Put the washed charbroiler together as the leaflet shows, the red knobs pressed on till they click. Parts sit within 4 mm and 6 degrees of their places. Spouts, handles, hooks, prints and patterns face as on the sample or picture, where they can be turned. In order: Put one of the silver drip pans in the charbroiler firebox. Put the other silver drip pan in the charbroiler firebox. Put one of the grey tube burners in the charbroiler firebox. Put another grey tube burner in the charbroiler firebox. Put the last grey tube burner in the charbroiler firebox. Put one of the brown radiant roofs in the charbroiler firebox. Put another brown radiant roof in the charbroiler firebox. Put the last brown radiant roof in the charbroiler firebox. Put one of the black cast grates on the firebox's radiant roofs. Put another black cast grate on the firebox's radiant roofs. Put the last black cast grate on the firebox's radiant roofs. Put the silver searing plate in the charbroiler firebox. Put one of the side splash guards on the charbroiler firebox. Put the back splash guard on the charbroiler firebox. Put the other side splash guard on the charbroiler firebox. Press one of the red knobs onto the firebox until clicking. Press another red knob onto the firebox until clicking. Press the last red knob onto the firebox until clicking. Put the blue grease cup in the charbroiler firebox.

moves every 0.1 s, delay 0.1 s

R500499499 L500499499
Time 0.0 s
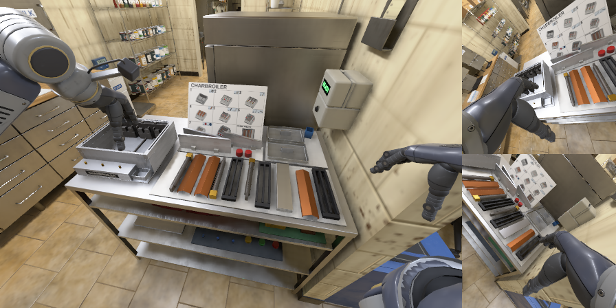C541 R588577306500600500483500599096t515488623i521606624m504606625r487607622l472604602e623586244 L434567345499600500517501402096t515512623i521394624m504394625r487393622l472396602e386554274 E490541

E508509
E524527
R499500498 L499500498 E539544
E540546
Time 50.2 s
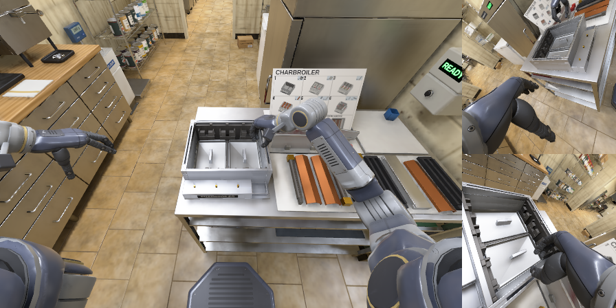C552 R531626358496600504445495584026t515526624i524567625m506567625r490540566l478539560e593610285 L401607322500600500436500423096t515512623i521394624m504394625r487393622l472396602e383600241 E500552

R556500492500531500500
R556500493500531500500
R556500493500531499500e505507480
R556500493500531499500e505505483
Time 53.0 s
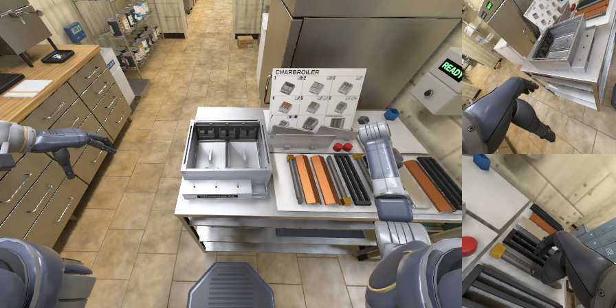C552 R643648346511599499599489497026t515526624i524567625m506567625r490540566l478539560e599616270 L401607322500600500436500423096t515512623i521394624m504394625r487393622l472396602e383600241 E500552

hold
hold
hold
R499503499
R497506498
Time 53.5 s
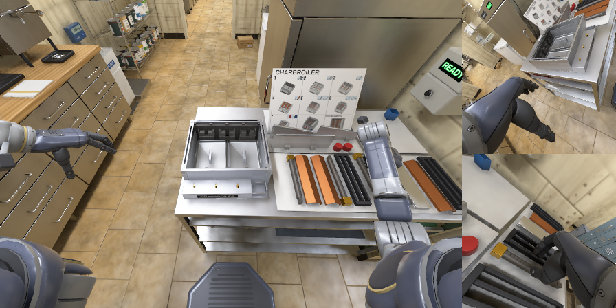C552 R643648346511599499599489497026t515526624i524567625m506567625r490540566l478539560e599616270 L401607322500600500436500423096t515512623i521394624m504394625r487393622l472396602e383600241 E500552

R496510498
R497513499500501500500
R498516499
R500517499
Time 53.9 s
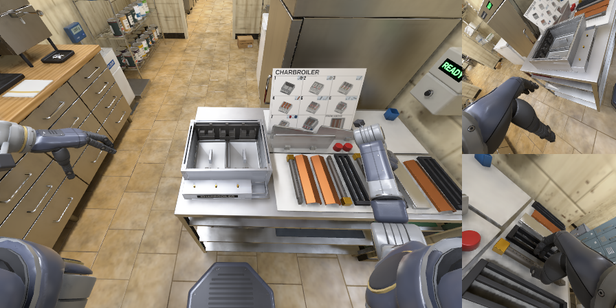C552 R642653346511599499599489496026t515526624i524567625m506567625r490540566l478539560e598617270 L401607322500600500436500423096t515512623i521394624m504394625r487393622l472396602e383600241 E500552

R500514499
R499510498
R496505498
R493501499
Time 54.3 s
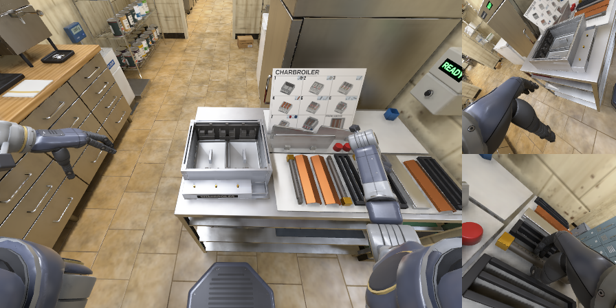C552 R641659346511599499599489496026t515526624i524567625m506567625r490540566l478539560e596619269 L401607322500600500436500423096t515512623i521394624m504394625r487393622l472396602e383600241 E500552

R493500500
R496500500t500499501
R499500499i500498500m500498499
R502500499t500497501
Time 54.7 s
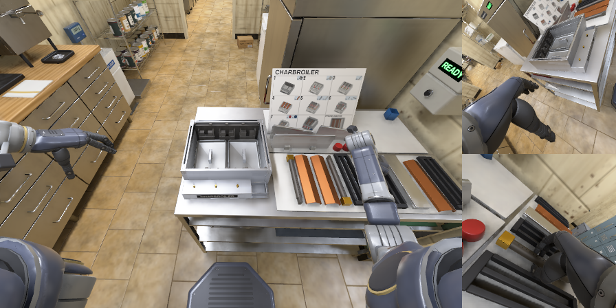C552 R639659346511599499599489496024t515529624i524568625m506568626r490540566l478539560e595619269 L401607322500600500436500423096t515512623i521394624m504394625r487393622l472396602e383600241 E500552

Rt500496501
hold
hold
R501500499t500498500
R502500499i500501500
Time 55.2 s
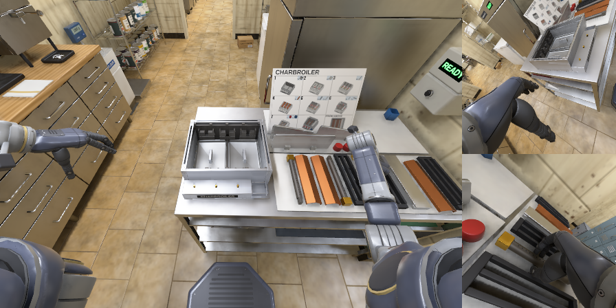C552 R640659346510599499599490496025t515526625i524566626m506567625r490540566l478539560e595619269 L401607322500600500436500423096t515512623i521394624m504394625r487393622l472396602e383600241 E500552

R502500499
R502500500501500501500t500501500
hold
R501500499500500500500m500501501
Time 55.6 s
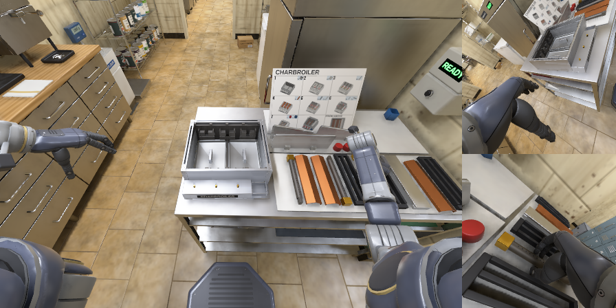C552 R641660346510600500599490496027t515525625i524567626m506566625r490540566l478539560e596619269 L401607322500600500436500423096t515512623i521394624m504394625r487393622l472396602e383600241 E500552

hold
Rm500502501
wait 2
Rt500506500i500494500m500496500
hold
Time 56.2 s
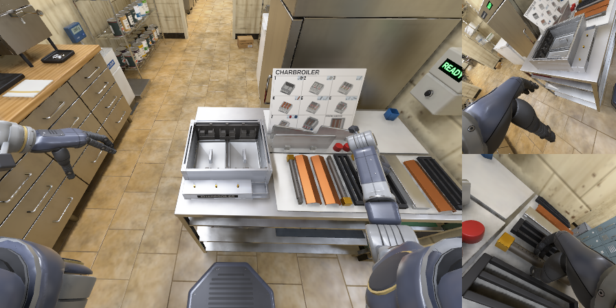C552 R641660346510599500599490496025t515526625i524567626m506566625r490540566l478539560e596619269 L401607322500600500436500423096t515512623i521394624m504394625r487393622l472396602e383600241 E500552

Rt500506500i500494500m500495500
Rt500502499i500498500m500499500
Rt501510497i499496498m500497498r500500499l501500499
Rt501518494i499492497m500494497r500500497l501500497
Rt502523492i498490496m500491496
Rr500500497l501500497
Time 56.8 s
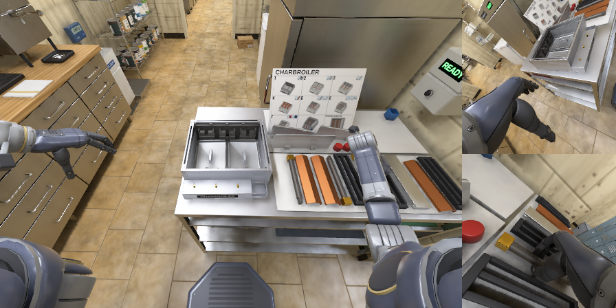C552 R641660346510600499599490496017t515530625i524562625m506562625r490541565l479539559e596619269 L401607322500600500436500423096t515512623i521394624m504394625r487393622l472396602e383600241 E500552

Rt502521493r500500497l501500497
hold
Ri499490497r500500497l500500498
hold
Rr499500497l500500498
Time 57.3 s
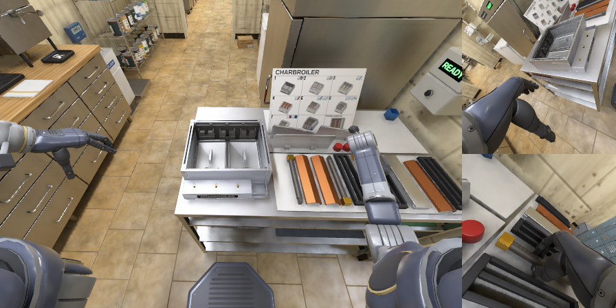C552 R641660346510600499599490496016t515531624i524562625m507562625r491540560l479539554e596619269 L401607322500600500436500423096t515512623i521394624m504394625r487393622l472396602e383600241 E500552

R500498499
R500495499e504497500
R500484499r500501499l500501499e506495500
R499469499500499500500e507493502
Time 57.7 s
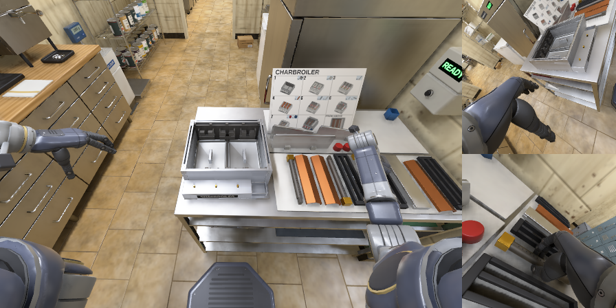C552 R641659346510600499599490496017t515531624i524562625m507563625r490540558l479539553e596618269 L401607322500600500436500423096t515512623i521394624m504394625r487393622l472396602e383600241 E500552

R492456499500495500500e508493501
R483443500500489500500m499491496r500501499l500501499e509492500
R471441502500482500500e508493499
R461447503499475500500e507495498
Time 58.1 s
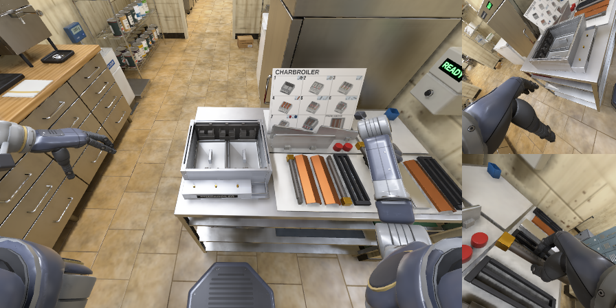C552 R636638346510599501599490508017t515531624i524562625m507563625r490541557l478541551e599616269 L401607322500600500436500423096t515512623i521394624m504394625r487393622l472396602e383600241 E500552

R454462503499471500500r500501499l500501500e504499496
R452477504499469500500e500503493
R451489504499468500500e497506492
R450496504499468500500e496507491
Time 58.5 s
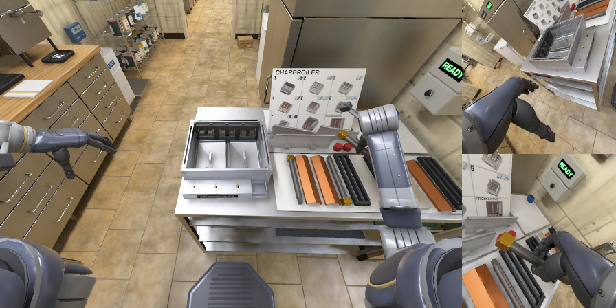C552 R616624348510599504586490550017t515531624i524562625m507563625r490542556l478542551e601616267 L401607322500600500436500423096t515512623i521394624m504394625r487393622l472396602e383600241 E500552

R451498504500469500500e496506492
R451499504500469500500e497505494
R451499504500468500500e498504497
R451499504500468500500e499502499
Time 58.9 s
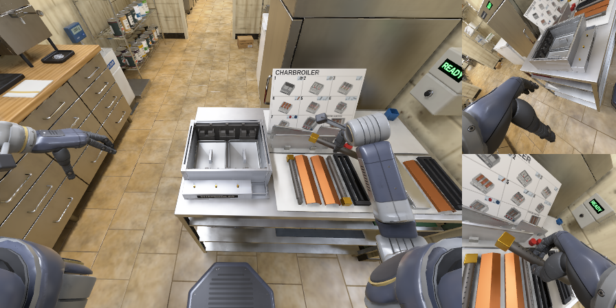C552 R594624351508599507553490584017t515531624i524562625m507563625r490542556l478542551e599618263 L401608322500600500436500423096t515512623i521394624m504394625r487393622l472396602e383600241 E500552

R452499504500469500500e500499502
R452499504500469500500e501497505
R452498504500469500500
R452498505500468499500
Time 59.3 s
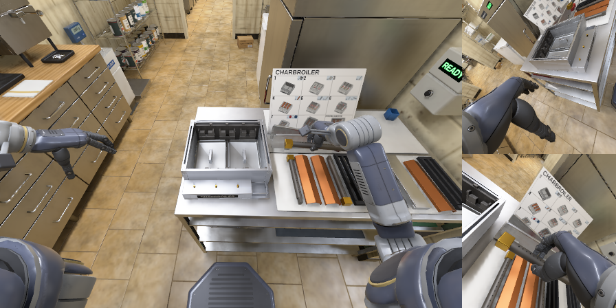C552 R572624353504599510508490599017t515531624i524562625m507563625r490542556l478542551e599618264 L401607322500600500436500423096t515512623i521394624m504394625r487393622l472396602e383600241 E500552

R452499505500468499500
R452499504500469500500e501490518
R452498504501469500500e500488521
R452499504501469500500e497487524
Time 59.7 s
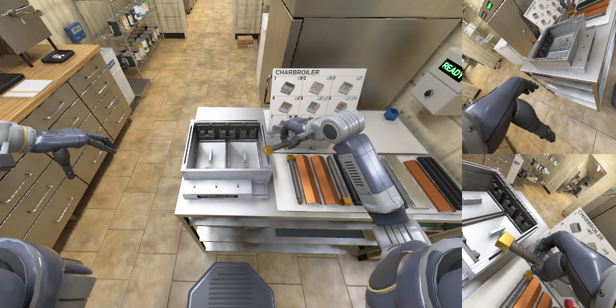C552 R550624355501599511460491591017t515531624i524562625m507563625r490542556l478542551e600615270 L401607322500600500436500423096t515512623i521394624m504394625r487393622l472396602e383600241 E500552

R452499505500469500500e494487528
R452498505500469500500e490485531
R452498505501469500500e486485532
R452498505501469500500e482484533
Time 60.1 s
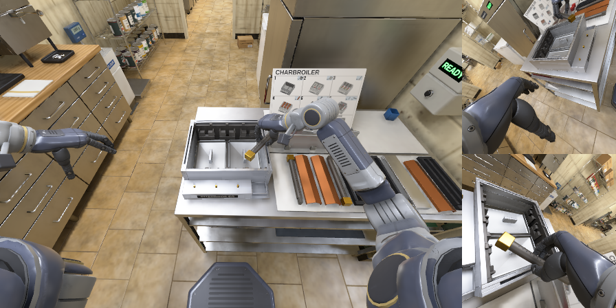C552 R529624358497599510423491563016t515531624i524562625m507563625r490542556l478542551e597609282 L401607322500600500436500423096t515512623i521394624m504394625r487393622l472396602e383600241 E500552

R452498504501469501500e476483535
R453498504501469501500e471482534
R457500504501471500500e468483531
R464502503501476500500e468486525
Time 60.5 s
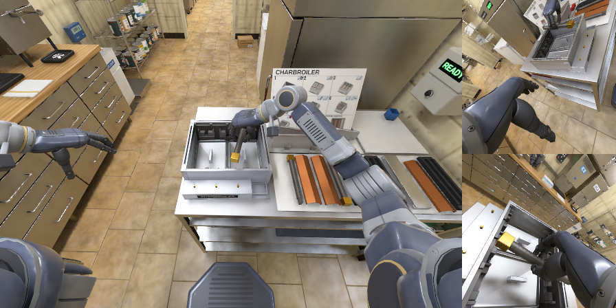C552 R507624360492599508403490520016t515531624i524562625m507563625r490542556l478542551e587602297 L401607322500600500436500423096t515512623i521394624m504394625r487393622l472396602e383600241 E500552

R475505501501483500500e475491516
R487507500501490501500t503520494m499490496r499501500e485497507
R496506499e493500503
R500503499
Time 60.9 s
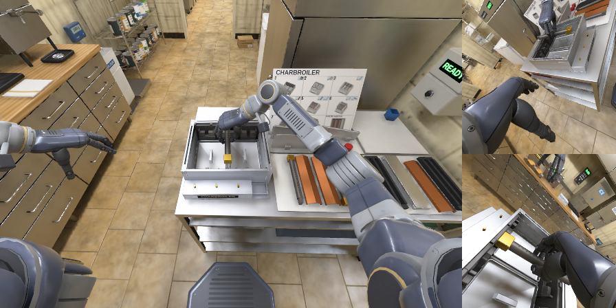C552 R498627361490599507401490498016t515531624i524562625m506562625r490543556l478542551e577598304 L401608322500600500436500423096t515512623i521394624m504394625r487393622l472396602e384600241 E500552

R501500499500500500500
hold
hold
hold
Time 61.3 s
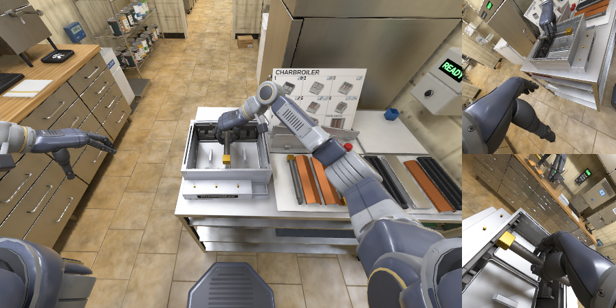C552 R497628361490599507401490497016t516531625i524562625m506562625r489543556l478542551e576598305 L401607322500600500436500423096t515512623i521394624m504394625r487393622l472396602e383600241 E500552

hold
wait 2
R502498498
R503498498
hold
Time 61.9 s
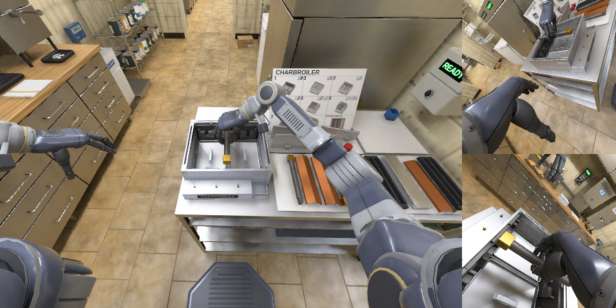C552 R497628361490599507401490498016t516531625i524562625m506562625r489543556l478542551e576598304 L401607322500600500436500423096t515512623i521394624m504394625r487393622l472396602e383600241 E500552

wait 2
R501499499501500500500
R501500499502500501500
R501500499
R501501499501500501500
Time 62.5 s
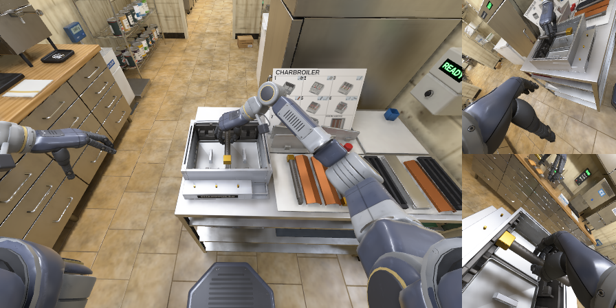C552 R498628361490599508401490498016t516531625i524562625m506562625r489543556l478542551e577598304 L401607322500600500436500423096t515512623i521394624m504394625r487393622l472396602e383600241 E500552

R500504499
R501506498
R501505498
R501503498t501520493m500491496
